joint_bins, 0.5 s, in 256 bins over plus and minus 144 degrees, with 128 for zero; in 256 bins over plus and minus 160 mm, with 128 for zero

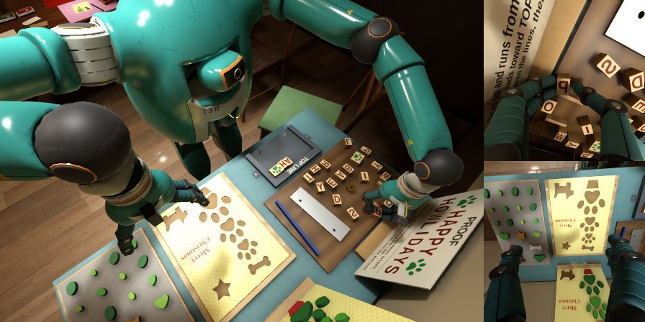R joints 114 91 -90 121 111 -86 -38, 372 -289 265, 0 0 -100, 0 100 0, 126, tips 0 -75 146, 12 74 147, -12 74 147. L joints 94 31 -99 44 -71 71 -127, 617 167 40, 0 0 -100, -91 -41 0, 26, tips 0 22 145, 12 -21 146, -12 -20 147. Torso joints 476. Base. Camera 561 -256 664, -43 32 -85, 63 78 -3

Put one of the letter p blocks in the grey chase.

128 128 128 128 128 128 128 255 128 128 128 128 128 128 128 128 128 128 128 128 127 128 128 127 29 128 126 128 128 132 128 128 134 128 128 128 128 128
